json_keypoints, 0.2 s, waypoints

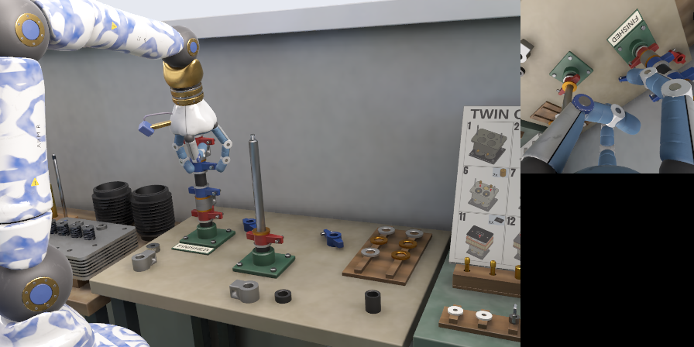R 461 103 980, 16 11 -98, 80 56 20, 51, tips 0 29 102, 30 18 147, -31 18 147. Base. Camera -173 -727 1268, 66 69 -28, 70 -71 -9
{"arm": {"points": [441.1, 89.7, 1097.7, 432.3, 82.9, 973.1, 489.1, 122.6, 987.0], "thumb": [0.0, 28.9, 102.4], "index": [30.5, 17.9, 146.5], "middle": [-30.9, 17.8, 146.5]}, "base": [0.0, 0.0, 0.000]}

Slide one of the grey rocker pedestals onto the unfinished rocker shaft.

{"arm": {"points": [363.6, 154.5, 997.9, 353.6, 148.5, 873.3, 412.5, 184.7, 886.8], "thumb": [0.0, 28.8, 102.4], "index": [30.8, 17.4, 146.4], "middle": [-31.0, 18.1, 147.0]}, "base": [0.1, 0.1, 0.000]}
